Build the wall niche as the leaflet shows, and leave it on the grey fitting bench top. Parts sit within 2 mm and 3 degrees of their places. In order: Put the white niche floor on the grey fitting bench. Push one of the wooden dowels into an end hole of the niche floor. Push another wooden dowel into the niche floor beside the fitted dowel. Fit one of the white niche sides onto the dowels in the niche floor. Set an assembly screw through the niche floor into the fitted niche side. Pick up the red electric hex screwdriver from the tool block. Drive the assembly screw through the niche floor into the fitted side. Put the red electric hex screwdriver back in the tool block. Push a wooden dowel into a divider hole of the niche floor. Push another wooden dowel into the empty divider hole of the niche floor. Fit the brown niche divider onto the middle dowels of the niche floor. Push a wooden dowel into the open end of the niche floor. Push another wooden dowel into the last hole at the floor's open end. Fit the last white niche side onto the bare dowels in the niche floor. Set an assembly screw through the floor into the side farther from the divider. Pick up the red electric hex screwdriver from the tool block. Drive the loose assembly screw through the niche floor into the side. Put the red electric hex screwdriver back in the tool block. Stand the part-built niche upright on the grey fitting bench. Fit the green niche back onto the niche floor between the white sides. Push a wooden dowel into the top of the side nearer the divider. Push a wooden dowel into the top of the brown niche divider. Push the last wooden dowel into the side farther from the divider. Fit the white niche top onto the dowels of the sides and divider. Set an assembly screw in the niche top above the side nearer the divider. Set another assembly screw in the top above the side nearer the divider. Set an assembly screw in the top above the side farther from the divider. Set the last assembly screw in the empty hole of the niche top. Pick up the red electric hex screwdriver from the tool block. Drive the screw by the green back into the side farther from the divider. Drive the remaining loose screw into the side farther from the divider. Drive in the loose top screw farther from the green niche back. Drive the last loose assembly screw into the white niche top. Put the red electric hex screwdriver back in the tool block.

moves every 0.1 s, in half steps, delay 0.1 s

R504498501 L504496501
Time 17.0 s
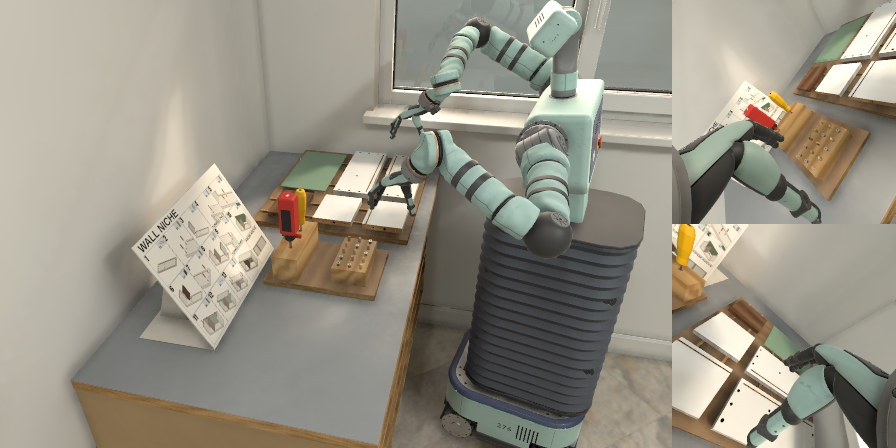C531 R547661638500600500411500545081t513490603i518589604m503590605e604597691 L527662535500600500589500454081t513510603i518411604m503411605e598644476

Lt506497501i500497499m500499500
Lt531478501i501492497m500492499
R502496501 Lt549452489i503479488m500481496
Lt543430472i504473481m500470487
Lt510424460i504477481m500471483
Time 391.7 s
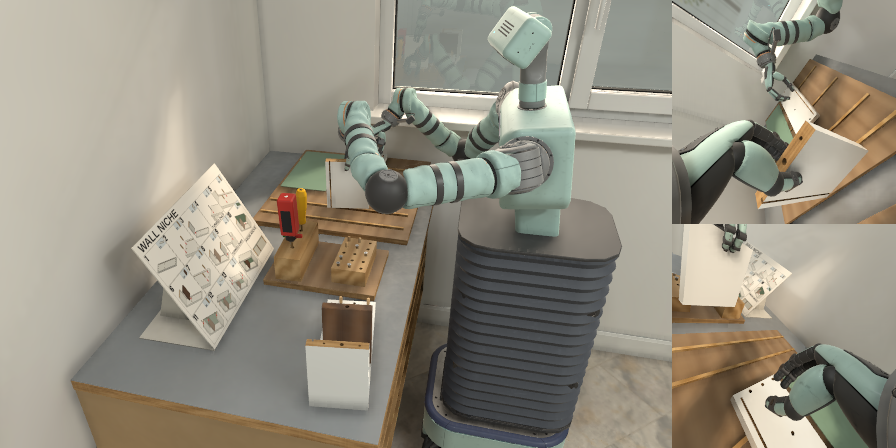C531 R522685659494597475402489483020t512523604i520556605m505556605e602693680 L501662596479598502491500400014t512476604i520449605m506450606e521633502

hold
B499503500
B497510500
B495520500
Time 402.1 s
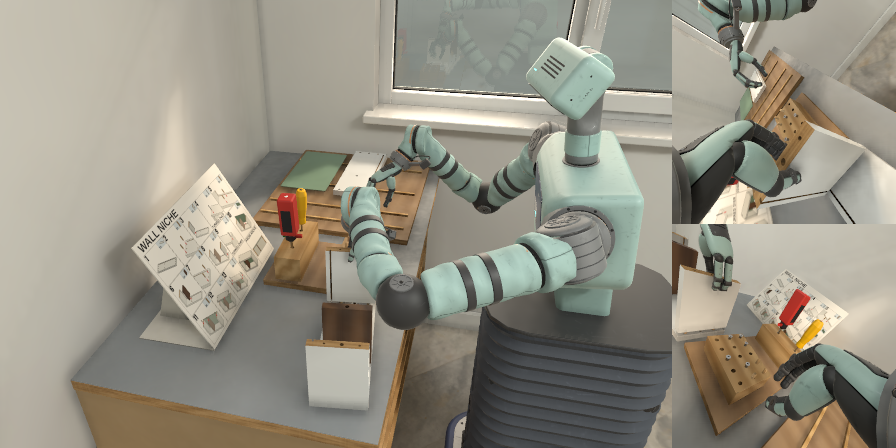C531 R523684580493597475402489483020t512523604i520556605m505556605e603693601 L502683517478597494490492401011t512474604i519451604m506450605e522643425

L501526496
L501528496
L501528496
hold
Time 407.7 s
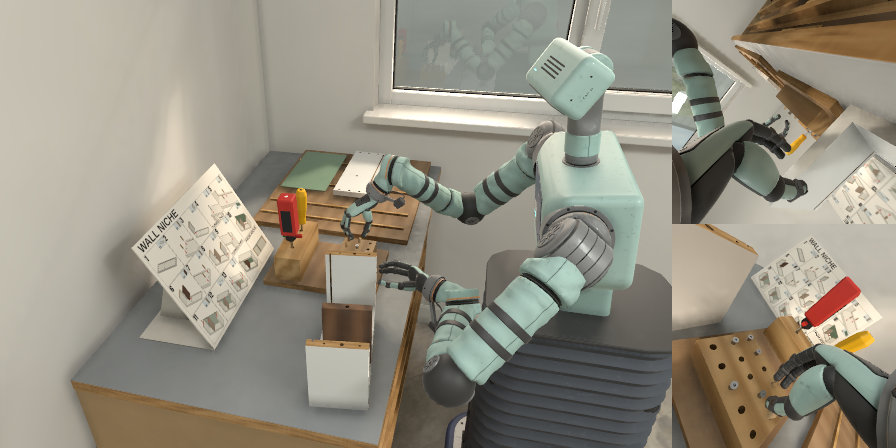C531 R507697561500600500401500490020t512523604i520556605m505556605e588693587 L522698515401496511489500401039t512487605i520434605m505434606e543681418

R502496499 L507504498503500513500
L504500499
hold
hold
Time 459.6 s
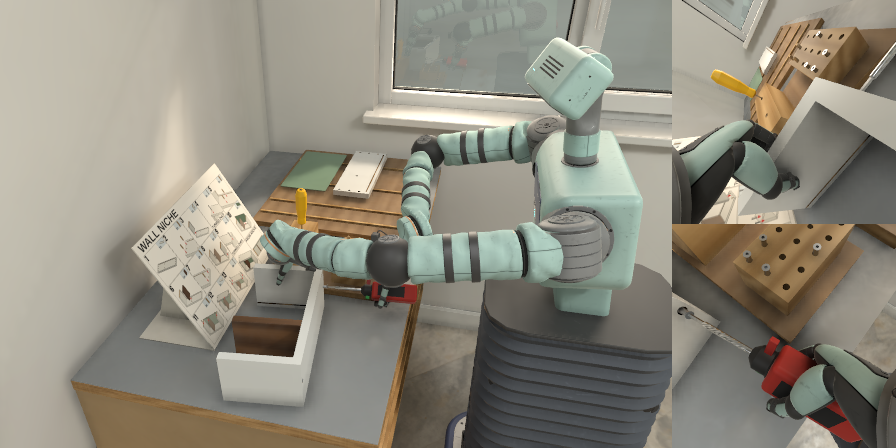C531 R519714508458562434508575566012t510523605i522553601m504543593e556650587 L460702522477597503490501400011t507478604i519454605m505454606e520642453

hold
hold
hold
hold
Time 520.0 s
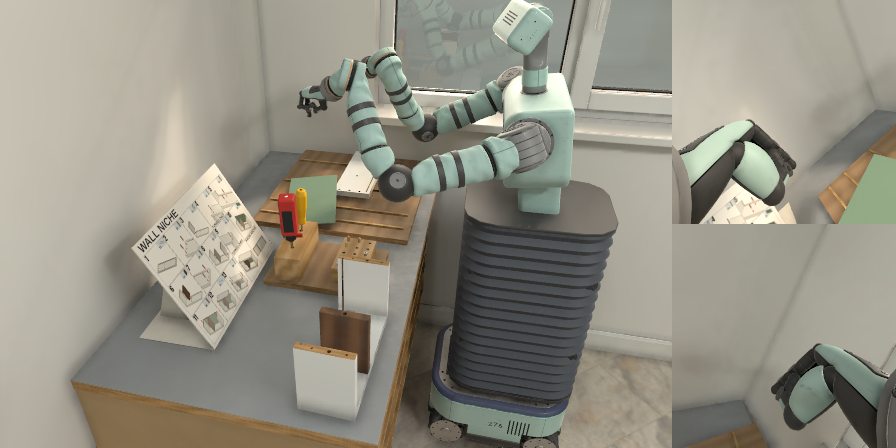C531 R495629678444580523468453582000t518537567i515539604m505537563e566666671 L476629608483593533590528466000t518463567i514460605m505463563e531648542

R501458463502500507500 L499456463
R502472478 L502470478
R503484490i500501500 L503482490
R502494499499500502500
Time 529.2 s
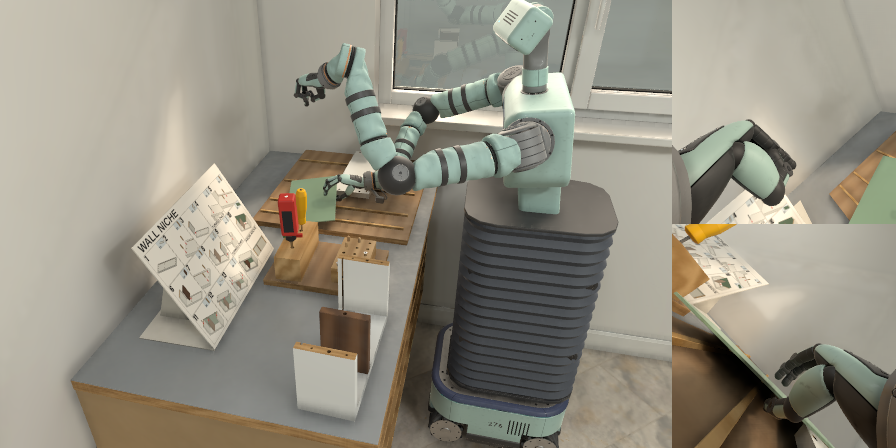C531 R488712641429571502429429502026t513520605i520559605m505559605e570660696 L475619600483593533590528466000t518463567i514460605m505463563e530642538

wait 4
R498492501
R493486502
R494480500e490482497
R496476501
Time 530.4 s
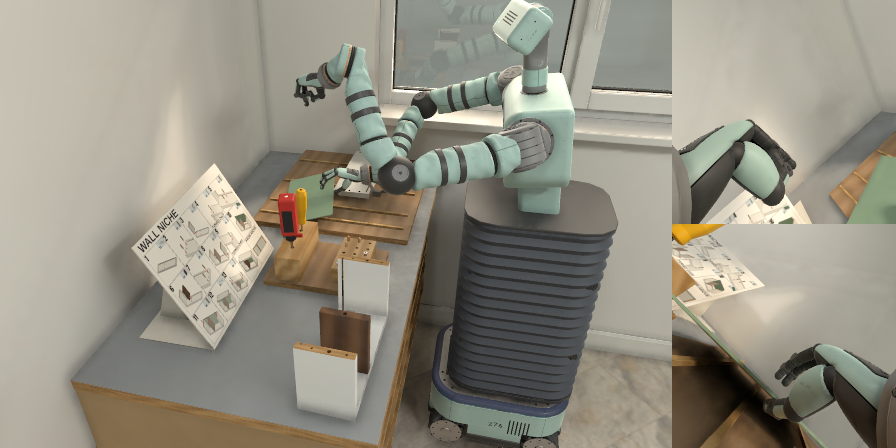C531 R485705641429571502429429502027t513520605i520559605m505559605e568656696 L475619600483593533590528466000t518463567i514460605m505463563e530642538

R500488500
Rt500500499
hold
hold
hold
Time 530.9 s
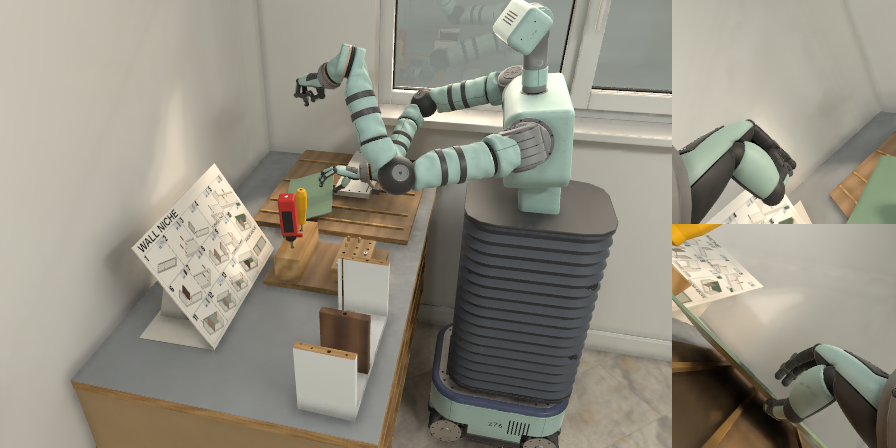C531 R485704641429571502429429502027t513520604i520559605m505559605e568655696 L475619600483593533590528466000t518463567i514460605m505463563e530642538

hold
Rt500499500i500495500m500496500
hold
Rt500499501i500495500m500496501
Ri500495500m500496501
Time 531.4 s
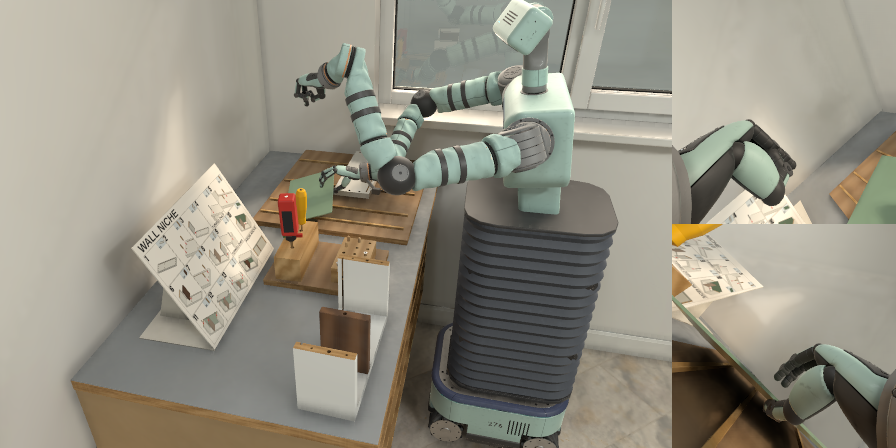C531 R485704641429571502429429502025t513519604i520555605m505557605e568655696 L475619600483593533590528466000t518463567i514460605m505463563e530642538

Rt500499500i500495500m500495500
Ri500495500m500494500
Ri500495500m500494500
Ri500495500m500494500
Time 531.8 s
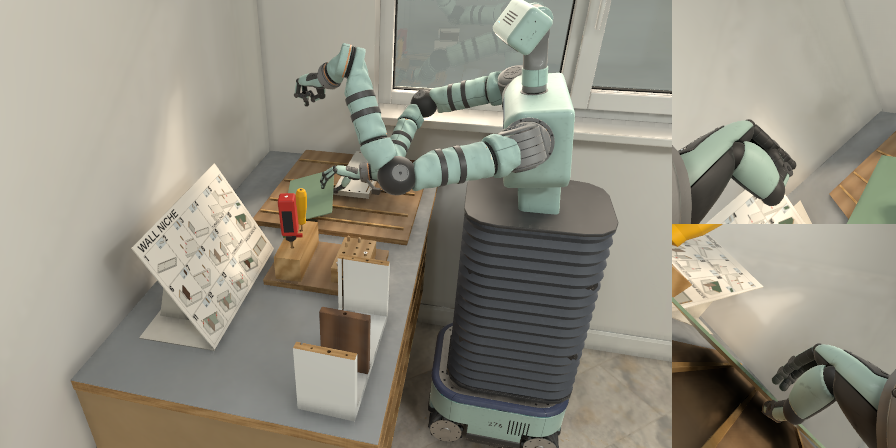C531 R485704641429571502429429502021t512517604i520550605m505551606e568655696 L475619600483593533590528466000t518463567i514460605m505463563e530642538

Ri500494500m500494500
Ri500495499m500494499
Rt501508499i499497498m500498498
Rt501517497i498495497m499495496
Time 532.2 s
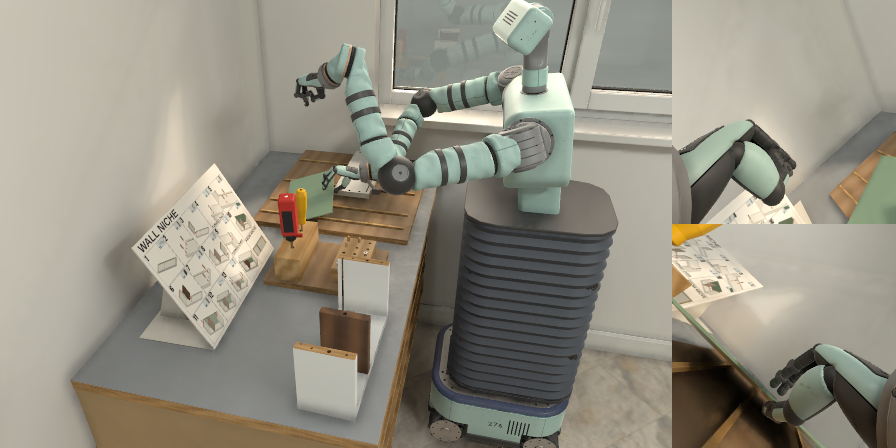C531 R485704641429571502429429502015t512517604i520544606m505544606e568655696 L475619600483593533590528466000t518463567i514460605m505463563e530642538

Rt502525493i498492496m499492495
Rt502522492i498492496m499492495
Rt502520492i498490496m499490495
hold
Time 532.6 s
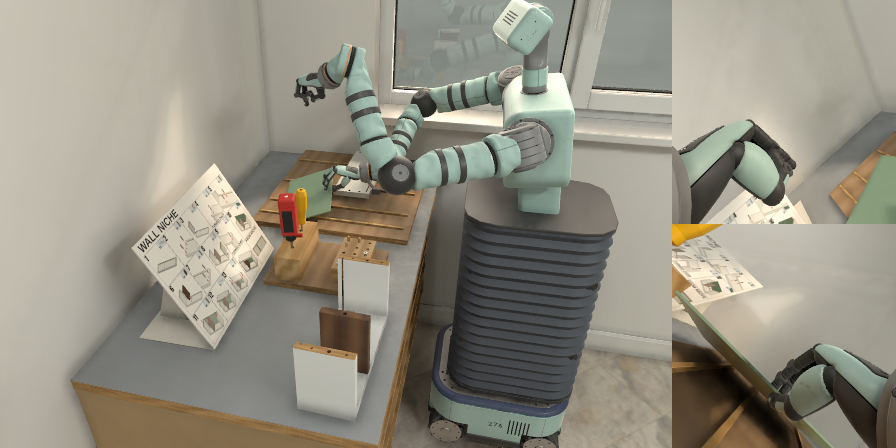C531 R485704641429570502430429502000t513528603i519540603m504541603e568655696 L475619600483593533590528466000t518463567i514460605m505463563e530642538

Ri498489496m500489495
Rt502520492
hold
hold
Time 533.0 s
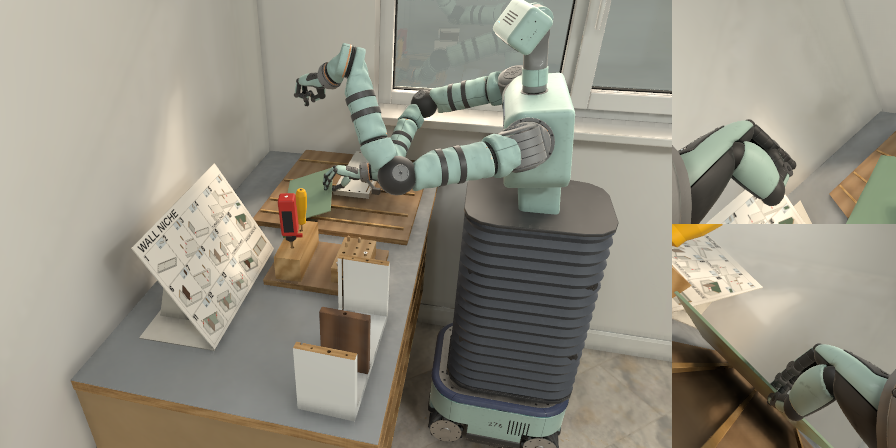C531 R485704641429570502430429502000t513527603i519539604m505541604e568655696 L475619600483593533590528466000t518463567i514460605m505463563e530642538

R496484501 L502500494499508504500
R489470501501500496500 L500506485498516506500
R487466501500500494500e490468499 L495512478498522508500
R485464500e488466497 L494516474497528510500
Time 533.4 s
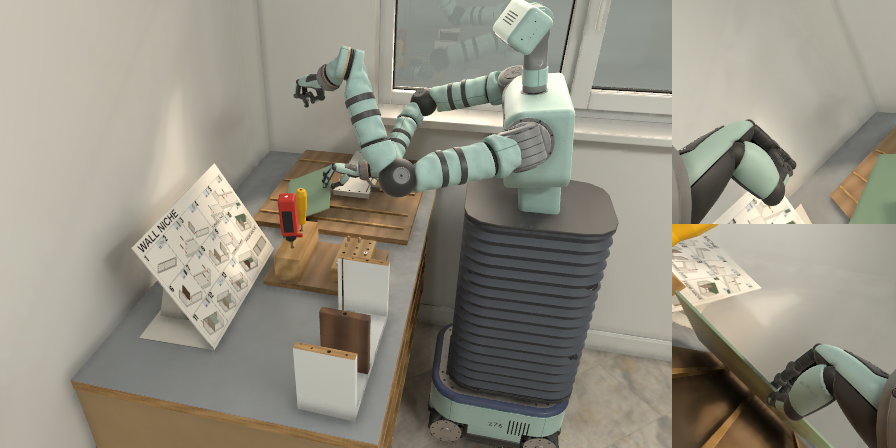C531 R484701642429571502429429502000t513527603i520538604m505539604e567653697 L475620598483593533587530460000t518463567i514460605m505463563e531643537

R481462501500500494500t502524490i496490495m499489494 L495518472497530510500
R479460501501500490500 L496518470499532510500
R479462501501500490500i496489494 L496518470499534512500
R481468501499500489500 L493518471497534512500
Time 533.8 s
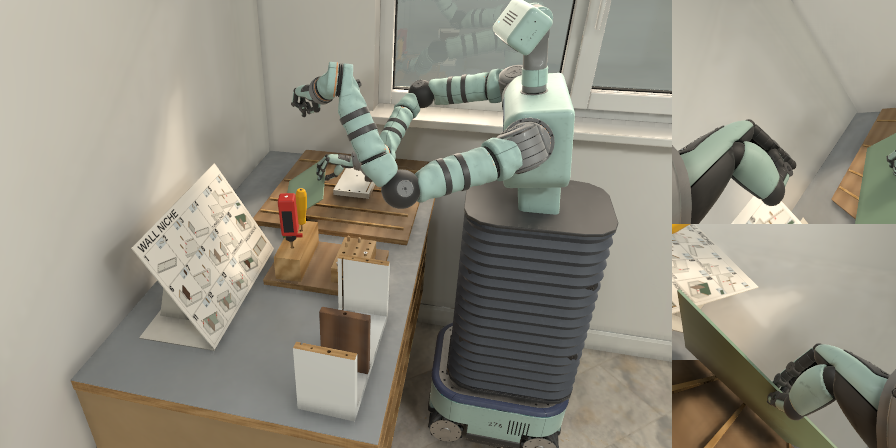C531 R479693642433574502426433502000t513528603i520538604m505538604e565645696 L473625592484592536573535442000t518463567i514460605m505463563e533649533

R483470502499500487500 L493518471497534512500
R483472502499500487500 L494520469497532512500
R483474502499500487500 L496518470497532510500e500504506
R485476502500500485500 L495518472497532510500
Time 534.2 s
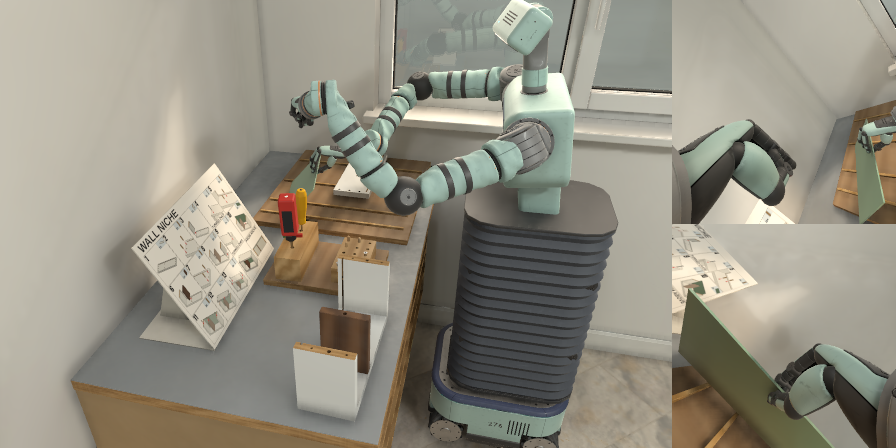C531 R475688642440580502420440502000t513528603i519539604m505538604e563639695 L471630585486591538552540425000t518463567i514460605m505463563e534652531

R487476503500500485500t502522491i496487494m498489493 L496516476497530512500
R487476501499500487500e491470481 L497512479497526510500
R491476502499500487500e491470481 L498508483498520506500
R496474501500502485500e496468484 L501504490499512504500
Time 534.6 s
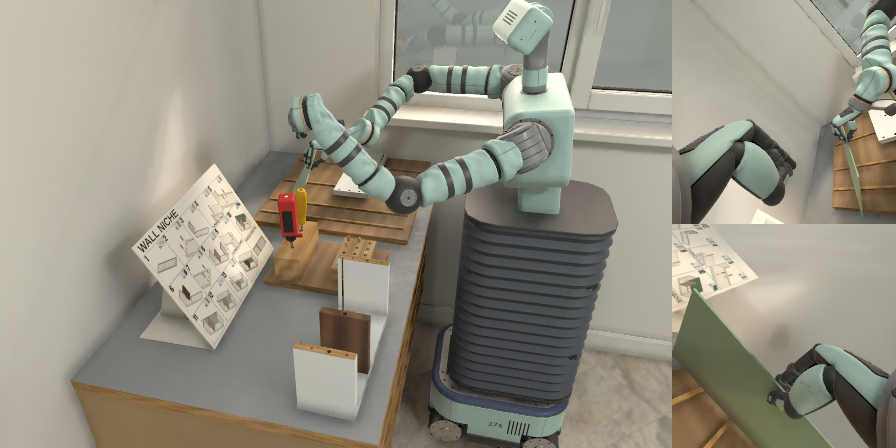C531 R471684642449586502414449503000t514528603i519538604m505538604e562631692 L469634579488591540530542414000t518463567i514460605m505463563e534651532

R504472501498502485500e497468489 L503500497
R510472501498502485500e498470491 L504498501499502502500
R512472501500502485500e498472491
R515472500500502485500e500470492
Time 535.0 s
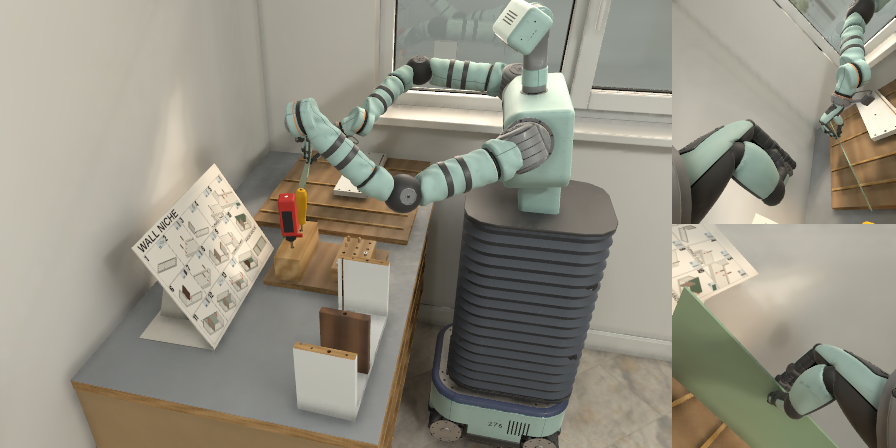C531 R471679642459591501409459504000t513528603i520538604m506538604e561624690 L469635577488590541524543413000t518463567i514460605m505463563e533650532

R516474500498504485500
R516472500498504485500
R516472500498502483500 L504496501
R516472500498502483500
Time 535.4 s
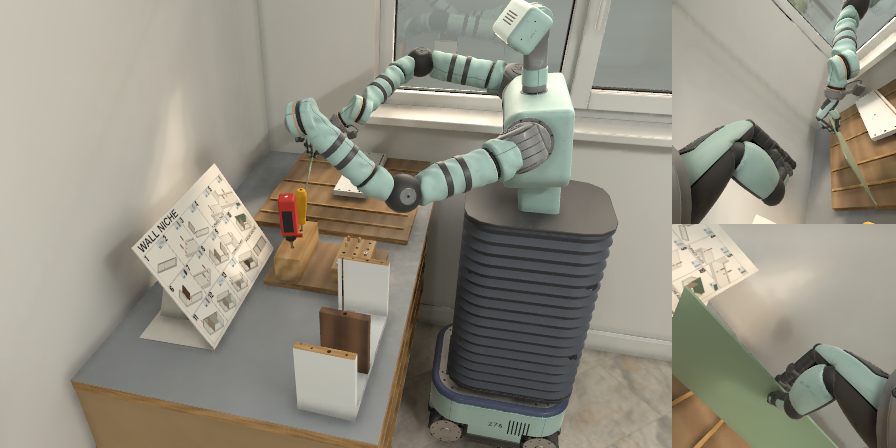C531 R474674641470595501405470507000t513528603i520538604m506538604e562617689 L469635577488590541524543413000t518463567i514460605m505463563e533650532

R517468498498504485500
R519466499500504485500
R523462500500504484500
R527456499498506483500
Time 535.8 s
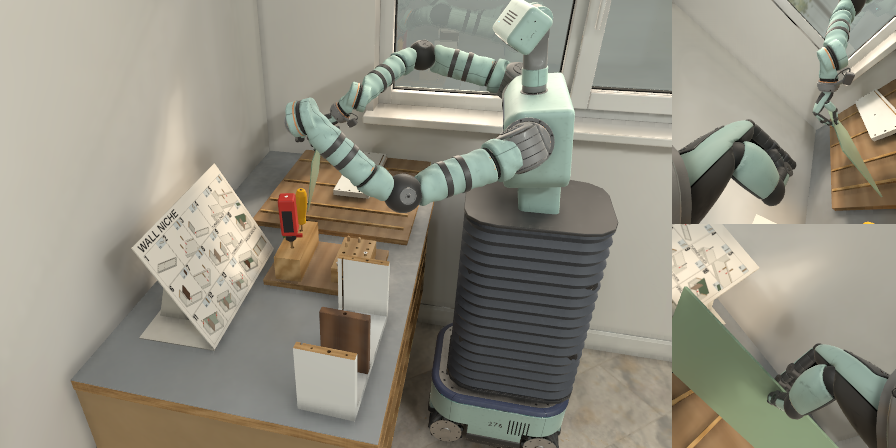C531 R478668641482598501402482509000t513528603i520538604m506538604e563612688 L469635577488590541524543413000t518463567i514460605m505463563e533650532

R534444497497510487500
R538434496499512489500
R541430494498512491500t503522491m498488492e515452491
R541430494500512492500e517452490
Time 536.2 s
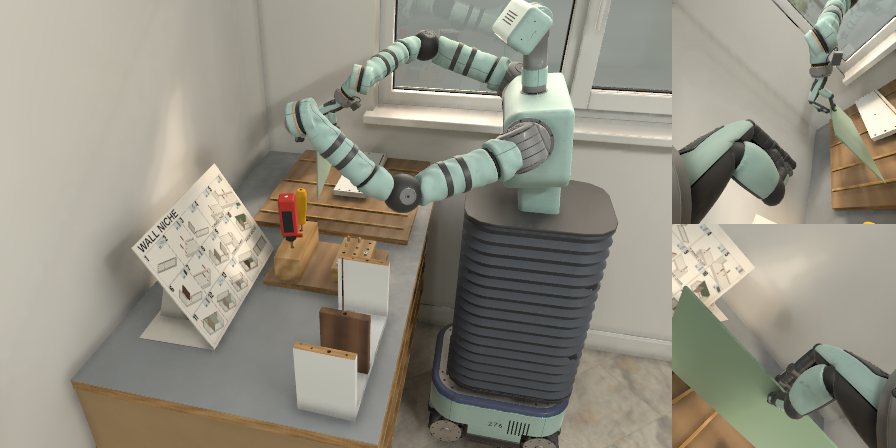C531 R485656640493600500402493516000t513528603i520538604m506538604e565604688 L469635577488590541524543413000t518463567i514460605m505463563e533650532

R540430496500512492500e517456490
R538434496500510494500e517460490
R530448496499508496500
R521464497499506496500
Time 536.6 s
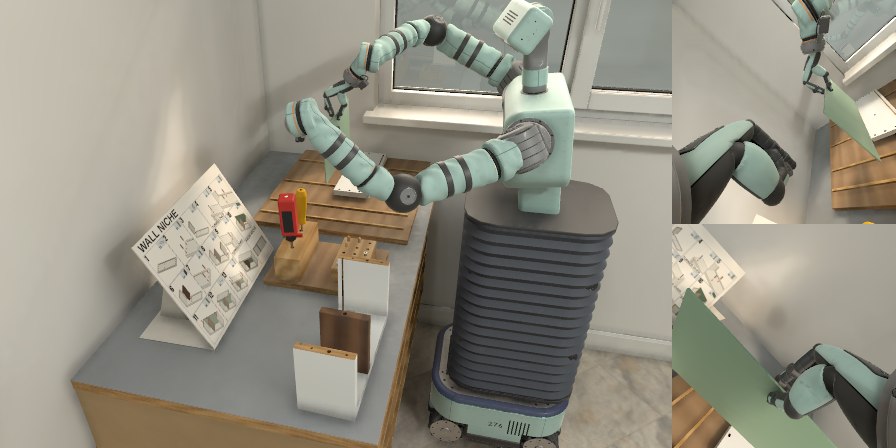C531 R493642638498600500403498524000t514528603i520538604m505538604e570592687 L469635577488590541524543413000t518463567i514460605m505463563e533650532

R512478501
R506490502500502500500
hold
hold
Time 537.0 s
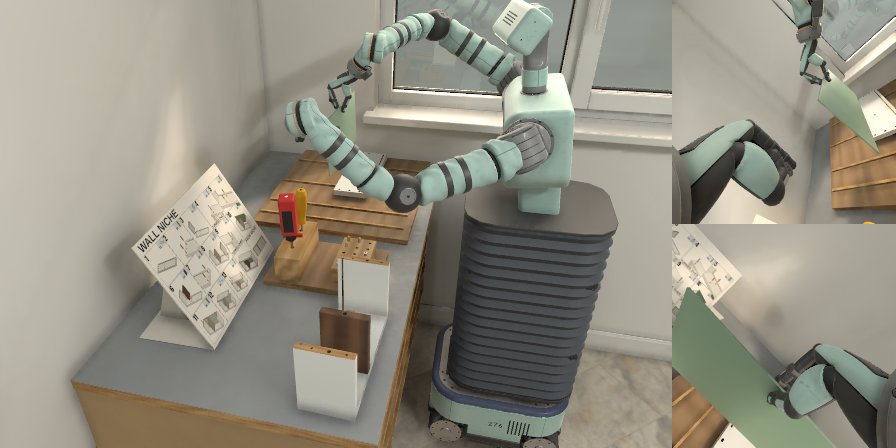C531 R496637638500600500404500527000t514528603i520538604m505538604e571589686 L469635577488590541524543413000t518463567i514460605m505463563e533650532

hold
hold
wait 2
R503498503
hold
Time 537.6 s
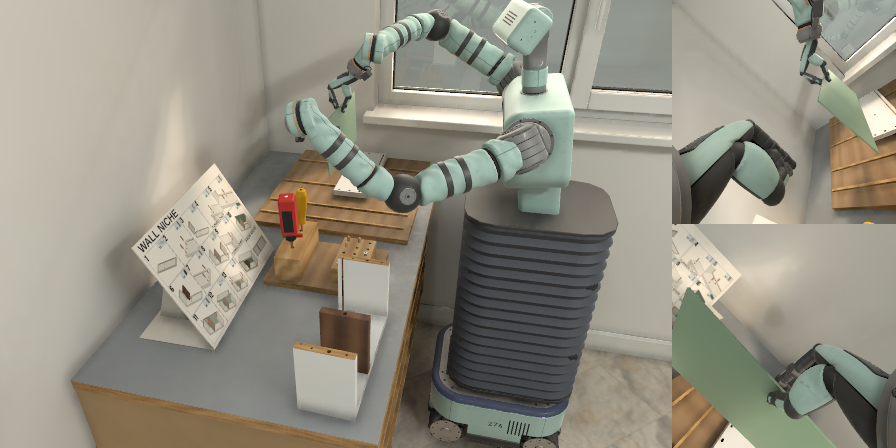C531 R496637638500600500404500527000t514528603i520538604m505538604e571589686 L469635577488590541524543413000t518463567i514460605m505463563e533650532

R503498503
hold
Rm498488491
hold
hold
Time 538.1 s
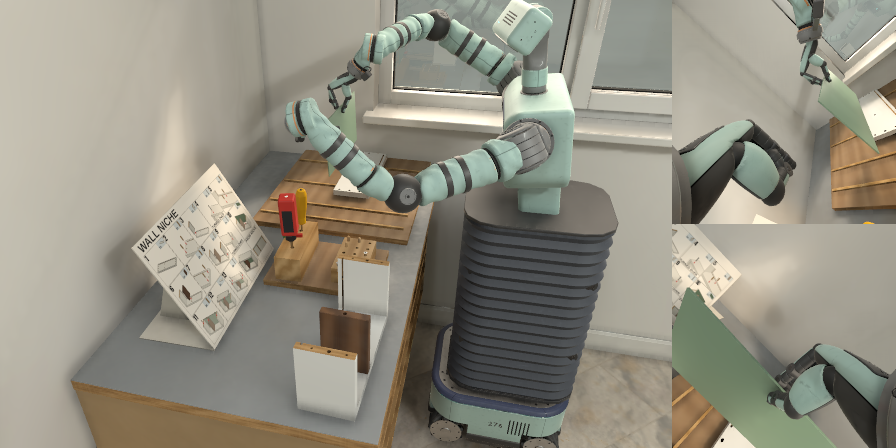C531 R496638638500600500404500527000t514528603i520538604m505538604e571590686 L469635577488590541524543413000t518463567i514460605m505463563e533650532

B499504500
B498510500
B497517500
B496523500
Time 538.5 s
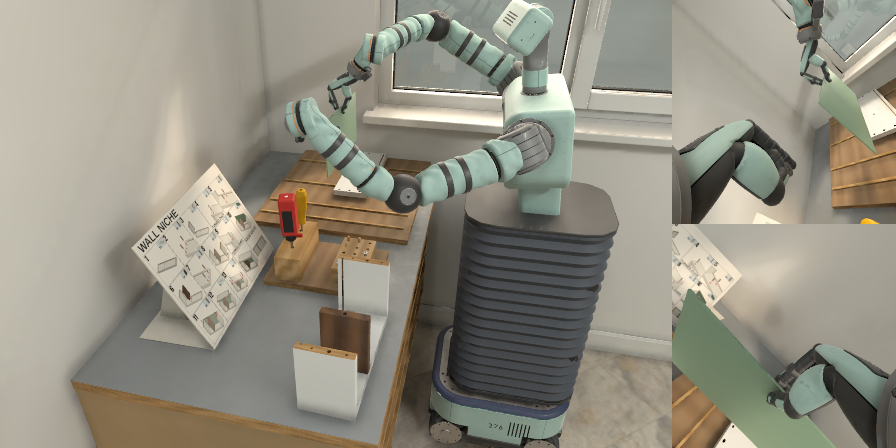C531 R496638636500600500404500527000t514528603i520538604m505538604e571590684 L469635576488591540524542412000t518463567i514460605m505463563e533650530

B494530500
B492537500
B492542500
L503496495500500500500 B491547500
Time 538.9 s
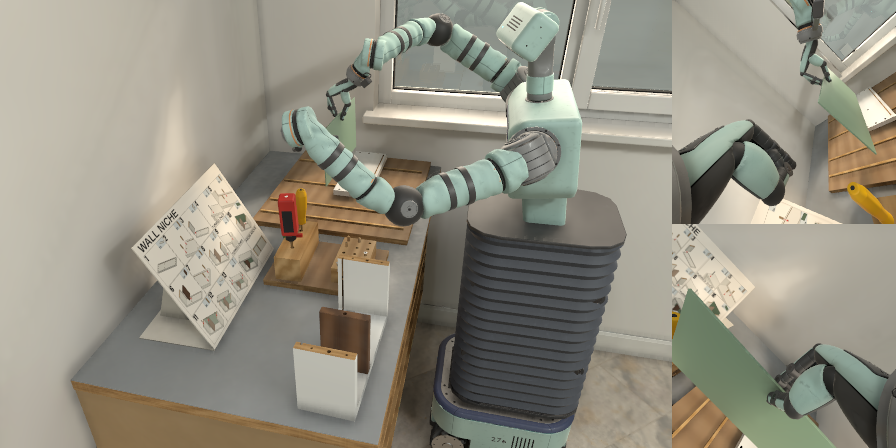C531 R495638621500600500404500527000t514528603i520538604m505538604e570590671 L468635560488591541524542413000t518463567i514460605m505463563e533650516

B490552500
B489556500
B488560500
B487564500
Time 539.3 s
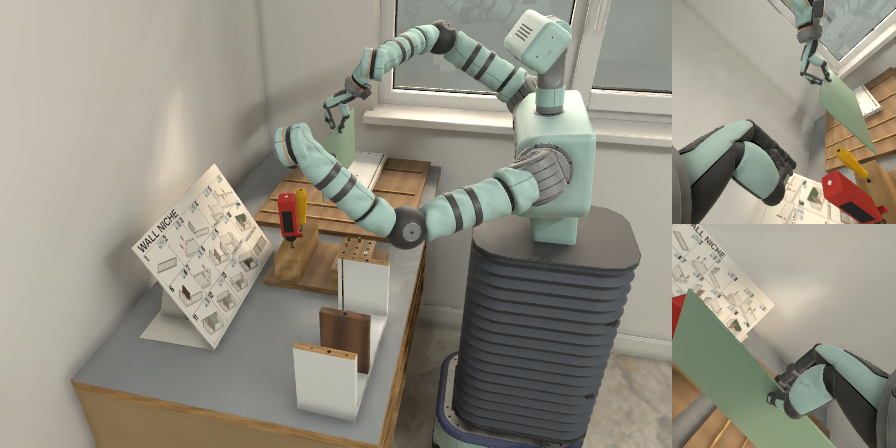C531 R493638597500600500404500527000t514528603i520538604m505538604e569590648 L466635536488591540524542412000t518463567i514460605m505463563e531650493

B487566500
B487568500
B487569500
B486569500
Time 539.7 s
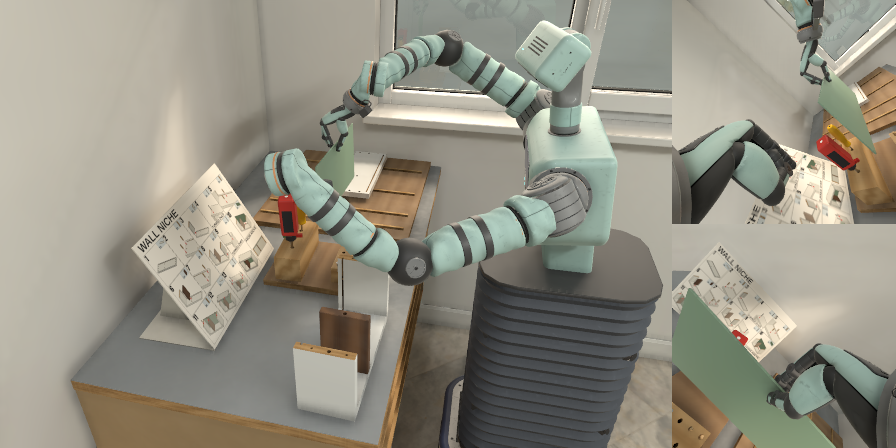C531 R492638566500600500404500527000t514528603i520538604m505538604e567590618 L465635505488591541524542413000t518463567i514460605m505463563e529650463

Ri495487493m498488492 B486569500
B487567500
B487566500
B487564500
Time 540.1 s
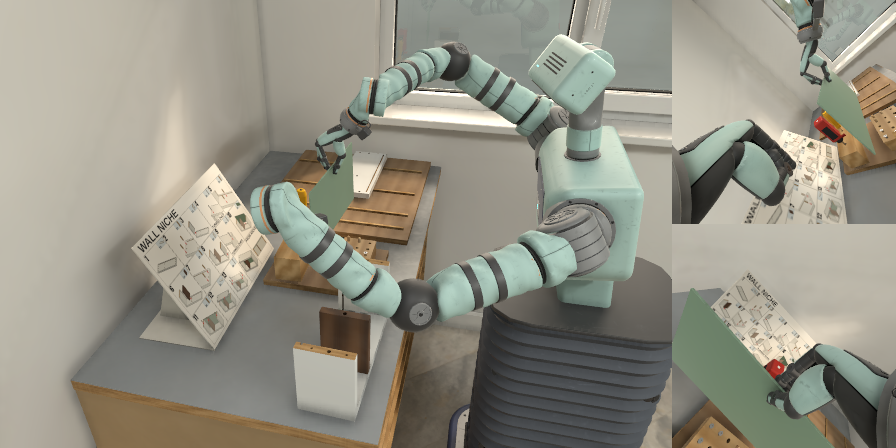C531 R490638534500600500404500527000t514528603i519538604m505537604e566590586 L463635474488591541524542413000t518463567i514460605m505463563e528650432

B488560500
B489556500
B490553500
B491548500
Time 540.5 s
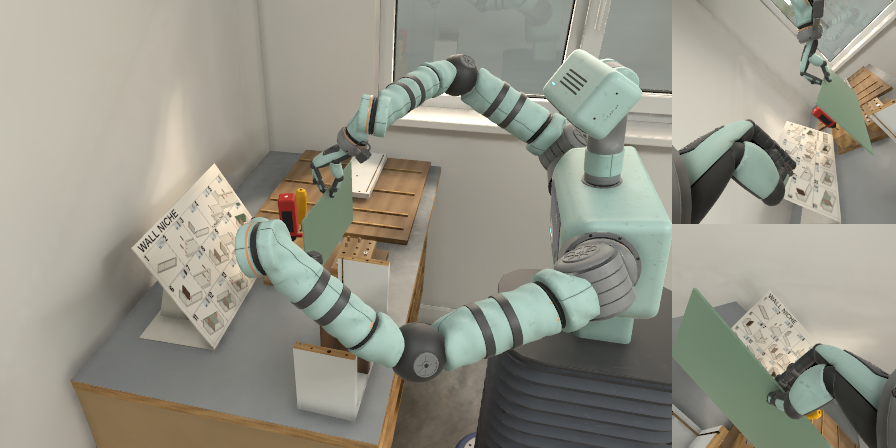C531 R489638508500600500404500527000t514528603i519538604m505537604e564590559 L462635447488591541524542413000t518463567i514460605m505463563e526650405

B492542500
B493536500
R505496505 B494530500
B495524500
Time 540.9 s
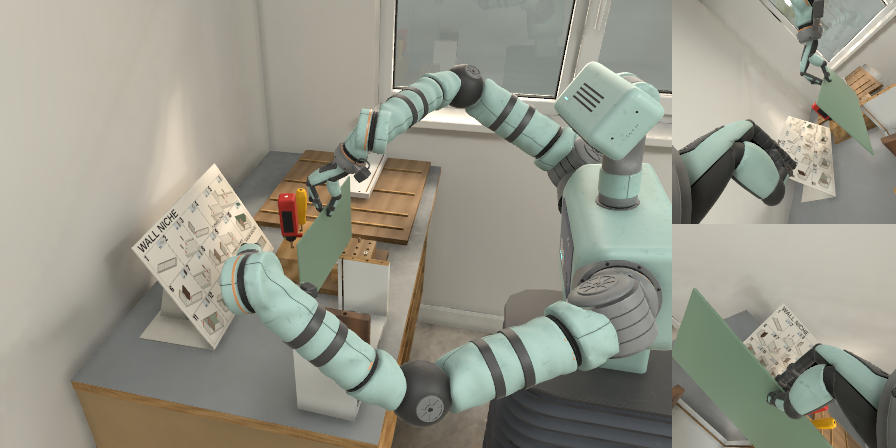C531 R487638489500600500404500527000t514528603i519538604m505537604e563590539 L460635428488591541524542413000t518463567i514460605m505463563e525650385

B496517500
B498510500
hold
hold
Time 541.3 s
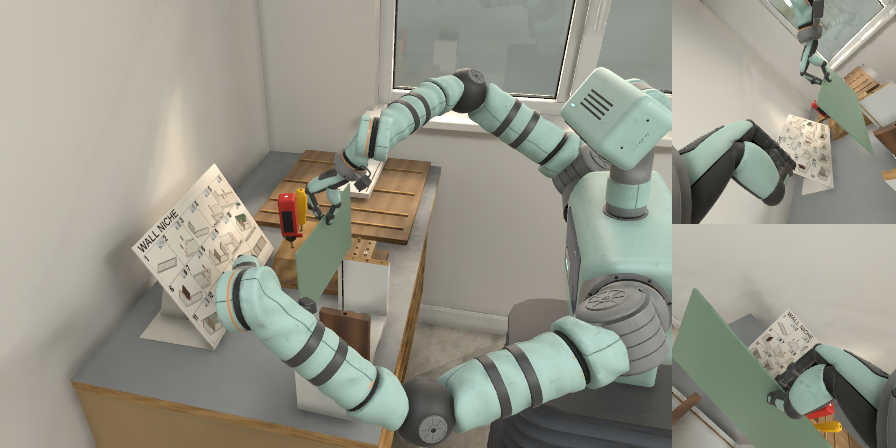C531 R487638482500600500404500527000t514528603i519538604m505537604e563590531 L460635422488591541524542413000t518463567i514460605m505463563e525650377

hold
hold
hold
hold
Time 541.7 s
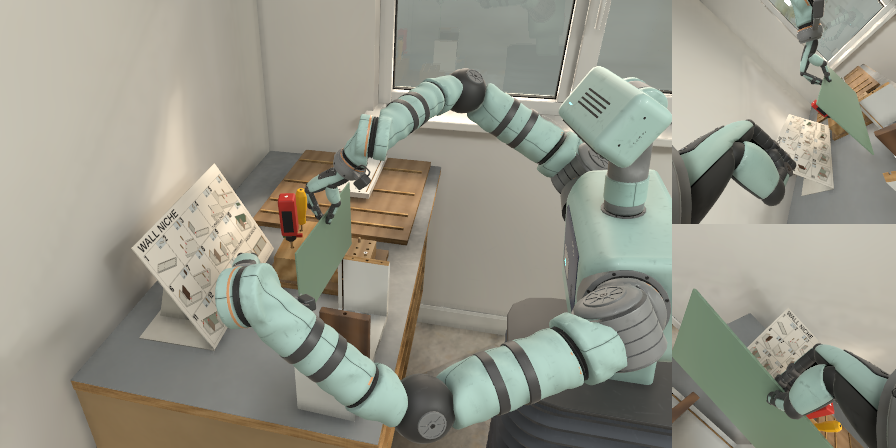C531 R487638483500600500404500527000t514528603i519538604m505537604e563590531 L460635423488591540524542412000t518463567i514460605m505463563e525650377

hold
hold
hold
hold
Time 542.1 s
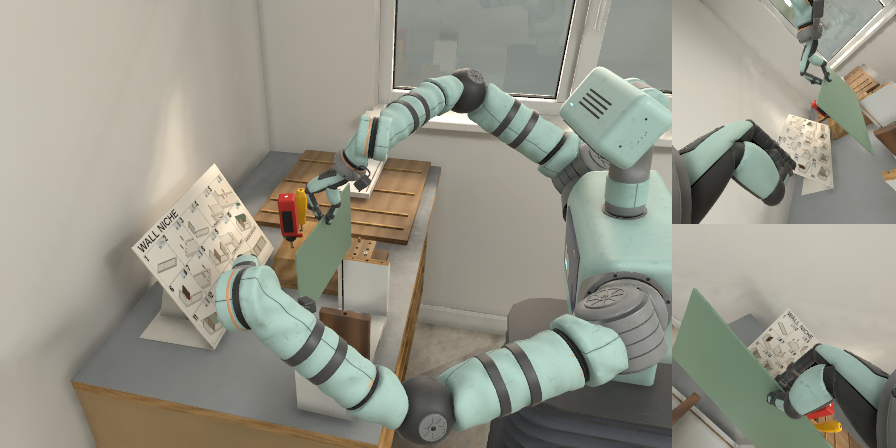C531 R487638483500600500404500527000t514528603i519538604m505537604e563590531 L460635422488591541524542413000t518463567i514460605m505463563e525650377

R502498499
R502498494502498501500t501522491m498488491
R502498494
R503500497499498502500
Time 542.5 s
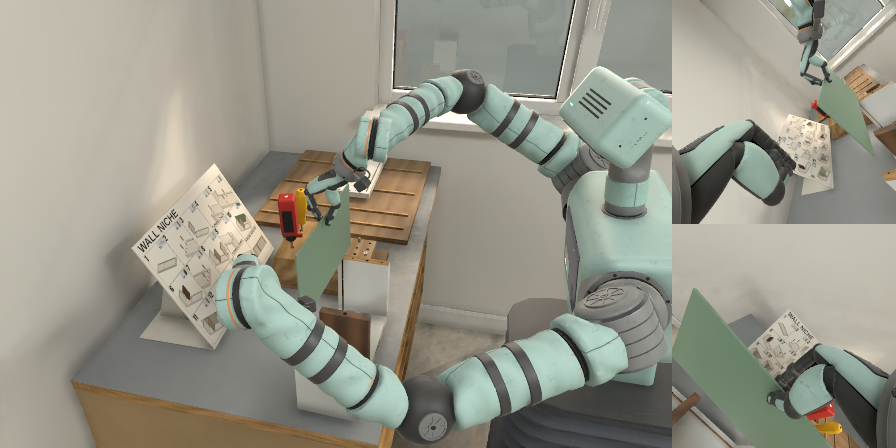C531 R487638482500600501404500527000t514528603i519538604m505537604e562590530 L460635422488591541524542413000t518463567i514460605m505463563e525650377

R503500497499498502500
R501498498
R501498496502498501500
R503500495
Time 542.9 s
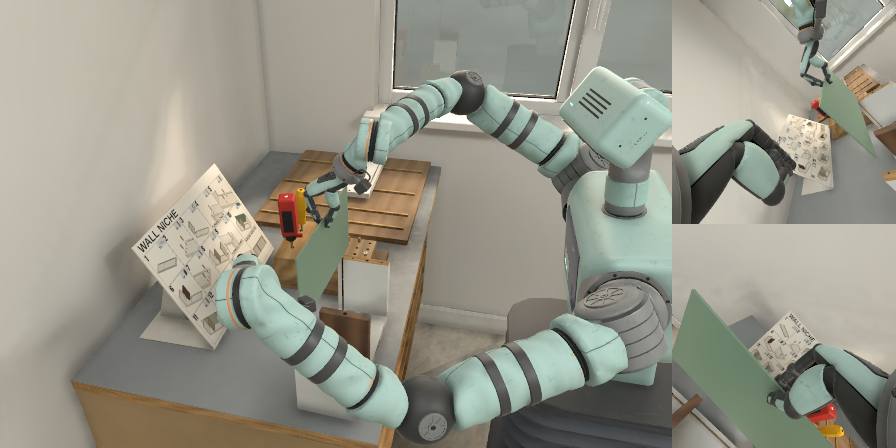C531 R486639481499600501403499526000t514528603i519538604m505537604e562590530 L460635422488591541524542413000t518463567i514460605m505463563e525650377

R501500496501498502500
R501500496
R503500497500498500500
R503498497500498500500
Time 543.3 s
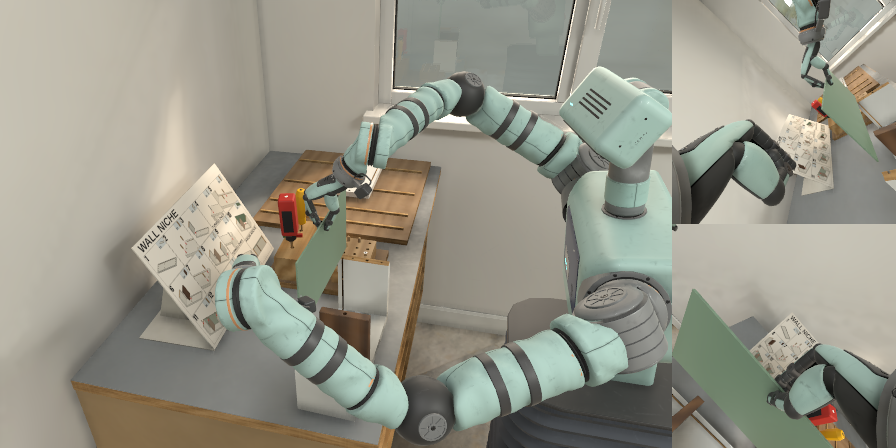C531 R486640480498600502403498524000t514528603i519538604m505537604e561591529 L460635422488591541524542413000t518463567i514460605m505463563e525650377

R501498496501498502500
R501500496501498502500
R501500496
R501502496500498500500
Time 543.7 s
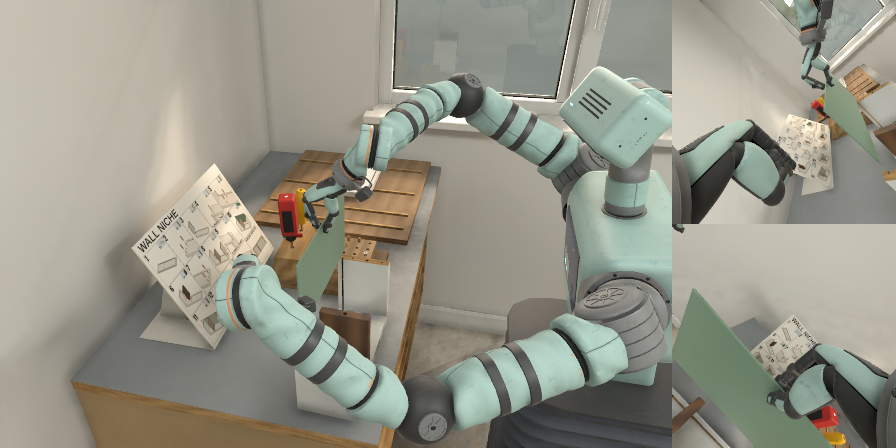C531 R486640479498600503403497523000t514528603i519538604m505537604e561591528 L460635422488591541524542413000t518463567i514460605m505463563e525650377

R503504497
R503506497
R503506497
R502506499502500501500
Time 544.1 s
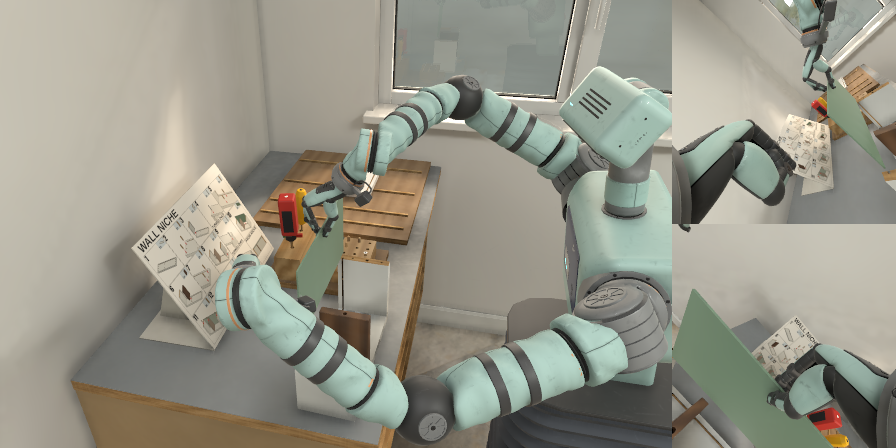C531 R485642477498600503402497522000t514528603i519538604m505537604e560592527 L460635422488591541524542413000t518463567i514460605m505463563e525650377

hold
hold
hold
hold
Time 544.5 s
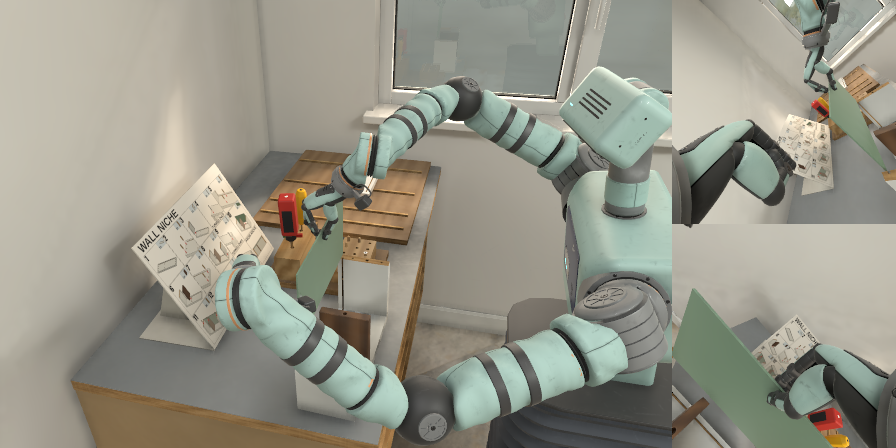C531 R485643477498600504402497522000t514528603i519538604m505537604e560592527 L460635422488591541524542413000t518463567i514460605m505463563e525650377

hold
hold
hold
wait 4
R504498501
